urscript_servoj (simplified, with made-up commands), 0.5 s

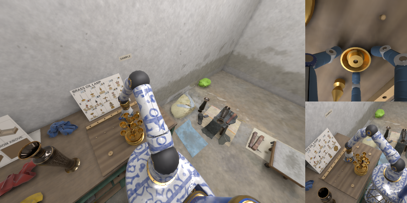R joints 17 53 17 99 -26 32 17, 537 -35 29, 0 0 -100, 100 -3 0, 63, tips 0 -39 147, 35 20 147, -35 20 147. Torso joints 583. Base. Camera 3 104 825, 53 -40 -75, -60 -80 0
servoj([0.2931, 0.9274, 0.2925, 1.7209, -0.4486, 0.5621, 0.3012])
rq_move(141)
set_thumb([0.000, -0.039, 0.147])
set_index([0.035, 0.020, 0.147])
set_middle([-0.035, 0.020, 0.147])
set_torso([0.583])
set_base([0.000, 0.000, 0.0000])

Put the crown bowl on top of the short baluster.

servoj([0.2947, 0.9208, 0.2948, 1.7235, -0.4467, 0.5662, 0.3000])
rq_move(186)
set_thumb([0.000, -0.032, 0.145])
set_index([0.026, 0.015, 0.145])
set_middle([-0.026, 0.015, 0.145])
